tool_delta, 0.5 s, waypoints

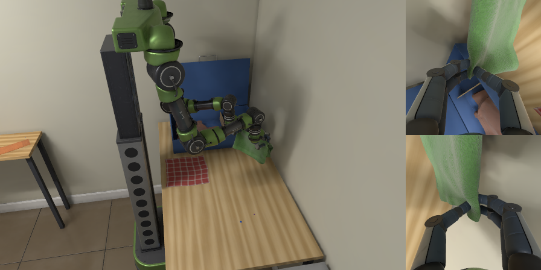R 332 964 1249, 53 74 41, 52 -67 53, 8, tips 0 -12 142, 12 13 145, -12 14 146. L 212 965 1383, 53 74 41, -52 67 -53, 2, tips 0 7 141, 12 -12 146, -12 -12 146. Base. Camera 1963, -1 59 81, 100 1 0

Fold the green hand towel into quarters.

R517518470483477528492t500518491i500484493m500483492 L490440507517523528498t500484492i500518492m500518492 B500500500
